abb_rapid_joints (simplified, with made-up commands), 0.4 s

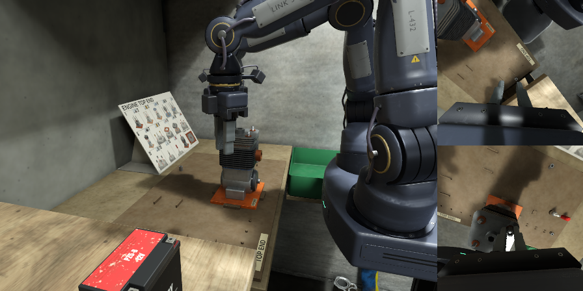R joints -68 55 -77 92 35 73 143, 460 -84 1034, 0 0 -100, 44 -90 0, 14. L joints -70 33 -78 105 14 65 33, 405 189 1051, 1 0 -100, -70 71 -1, 26. Torso joints 529. Base. Camera 242 743 1242, 29 -91 -31, -95 -30 -1
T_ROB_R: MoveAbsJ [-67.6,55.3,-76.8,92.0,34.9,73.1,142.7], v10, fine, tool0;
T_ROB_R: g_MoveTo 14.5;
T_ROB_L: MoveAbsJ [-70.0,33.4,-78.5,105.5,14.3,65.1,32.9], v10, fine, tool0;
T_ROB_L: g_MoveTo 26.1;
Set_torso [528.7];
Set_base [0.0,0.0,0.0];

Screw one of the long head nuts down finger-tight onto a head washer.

T_ROB_R: MoveAbsJ [-67.6,55.4,-76.9,91.9,34.9,73.2,143.2], v10, fine, tool0;
T_ROB_R: g_MoveTo 29.5;
T_ROB_L: MoveAbsJ [-69.9,33.4,-78.4,105.5,14.4,65.1,32.9], v10, fine, tool0;
Set_base [0.1,0.1,0.0];
